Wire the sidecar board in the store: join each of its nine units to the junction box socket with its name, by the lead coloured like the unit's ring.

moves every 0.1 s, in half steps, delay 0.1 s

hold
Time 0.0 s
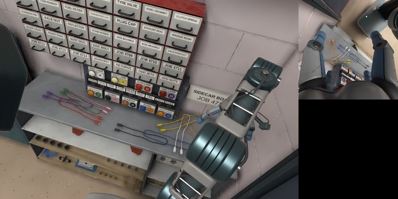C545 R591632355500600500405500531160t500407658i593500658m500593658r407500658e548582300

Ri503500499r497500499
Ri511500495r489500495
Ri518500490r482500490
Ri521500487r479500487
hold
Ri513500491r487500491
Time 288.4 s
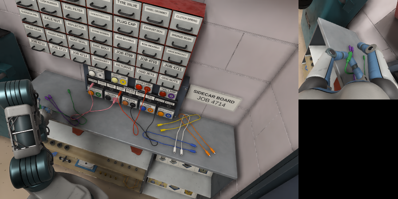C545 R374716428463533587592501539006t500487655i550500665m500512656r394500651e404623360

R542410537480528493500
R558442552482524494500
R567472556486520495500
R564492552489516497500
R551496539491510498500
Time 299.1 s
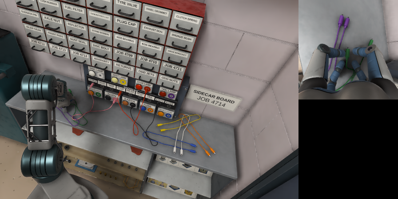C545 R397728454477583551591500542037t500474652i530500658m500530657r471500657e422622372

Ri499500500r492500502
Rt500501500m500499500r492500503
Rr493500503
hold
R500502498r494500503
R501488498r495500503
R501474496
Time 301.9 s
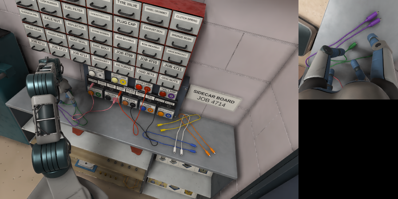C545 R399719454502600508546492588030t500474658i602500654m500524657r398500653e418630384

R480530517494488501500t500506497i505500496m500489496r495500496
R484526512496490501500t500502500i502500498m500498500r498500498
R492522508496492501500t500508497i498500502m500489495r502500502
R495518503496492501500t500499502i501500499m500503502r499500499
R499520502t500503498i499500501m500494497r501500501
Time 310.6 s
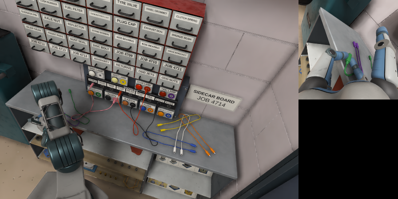C545 R378733434454524586588500547006t500487655i608500651m500513656r400500654e411651395

Rt500495502m500505502r485500490
R500504498t500495502i509500492m500506502r486500490
R501506494498498499500t500496502m500505502r491500492
R501508494t500496502m500505502
hold
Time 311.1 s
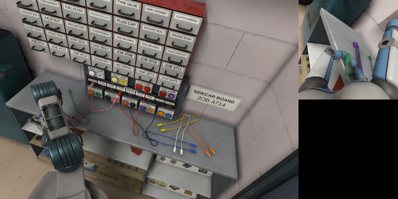C545 R378733433453524585588500548015t500483657i624500639m500517657r378500640e411651395

hold
Rt500504501m500497501
Rt500505500m500496500
Rt500505500m500495500
Rt500507499m500493499
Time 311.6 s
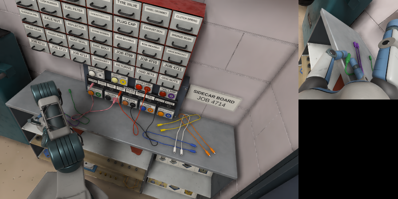C545 R378733433453524585588500548014t500484659i624500638m500517659r376500639e411651395

Rt500508499m500492499
Rt500504498m500495498
Rt500510495i499500501m500486493r501500501
Rt500515492i495500504m500479489r505500504
Rt500517491i493500506m500476487r507500506
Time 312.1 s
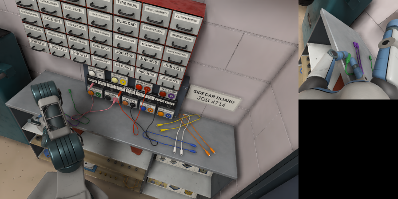C545 R378733433453524585588500548009t500487659i624500639m500515659r377500639e411651395

Ri493500506r507500506
Ri493500505r507500505
Ri493500505r507500505
Ri493500505r507500505
Rt500521488i493500505m500468480r507500505
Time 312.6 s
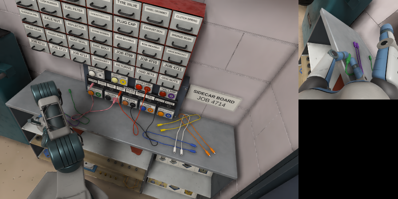C545 R378733433453524585588500548008t500488658i612500648m500515659r388500648e411651395

Rt500530479i493500505m500455465r507500505
Rt500534475i494500504m500451458
Rm500451457
Rr501500500
Rr499500499
hold
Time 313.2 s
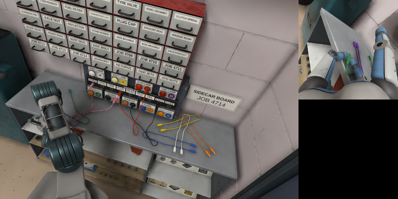C545 R378733433453524585588500548006t500489658i605500653m500515659r395500653e411651395

R500500500500500500500r503500501
hold
Ri499500500r505500503
Rr506500503
R500500500
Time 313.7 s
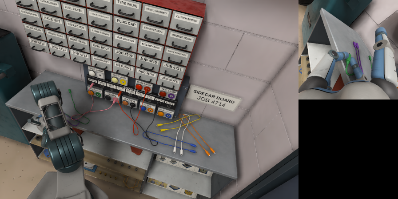C545 R378733433453523585588499548006t500489658i604500653m500515659r398500654e411651395

Ri496500502r503500501
hold
Ri495500502r501500500
Rm500452458
Rt500525482i504500498m500459469r494500497
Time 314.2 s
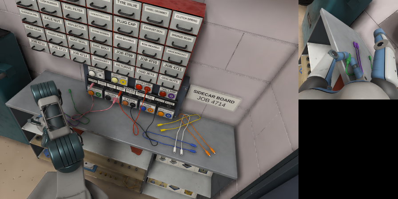C545 R378733433453524585588500548006t500489658i600500655m500515659r402500656e411651395

Rt500509493i516500490m500481487r482500490
Rt500495499i519500488m500500497r481500488
Rt500493500m500503498r482500488
Rt500493500i511500492m500504499r487500489
Rt500494501i508500494r491500493
